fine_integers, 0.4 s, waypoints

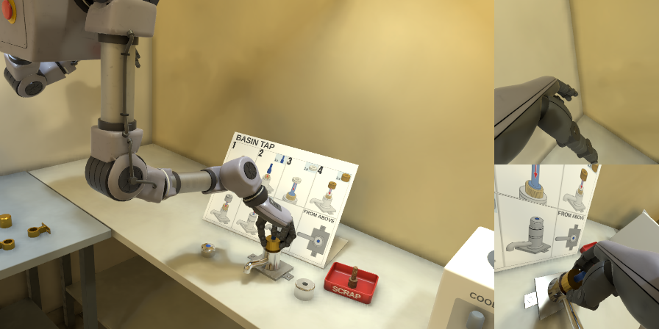R 387 -356 80, 0 1 -100, 70 -71 -1, 30, tips 13 24 124, 23 70 125, 5 68 125, -12 42 57, -28 40 52. L 535 446 426, 46 -18 -87, -52 -85 -10, 96, tips 15 12 123, 26 -105 124, 5 -106 125, -16 -106 122, -40 -102 103. Base. Camera -436 -921 671, 72 59 -36, 66 -75 8
38721,-35649,8024,-29010,-11883,9,3033,1266,2364,12403,2256,7026,12539,500,6768,12453,-1169,4209,5652,-2764,3969,5150,53492,44612,42588,28757,-8470,7853,9600,1500,1197,12309,2592,-10541,12444,500,-10618,12530,-1612,-10634,12168,-3972,-10202,10319,0,0,0

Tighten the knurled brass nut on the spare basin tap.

39058,-35373,8020,-31355,1734,-52,1558,2120,6161,10814,2062,4891,11894,500,5246,11836,-1164,4261,5598,-2764,4069,5050,53591,44657,42655,28752,-8477,7856,9600,1500,1195,12310,2592,-10540,12445,500,-10616,12531,-1612,-10634,12168,-3972,-10201,10319,-6,-7,1
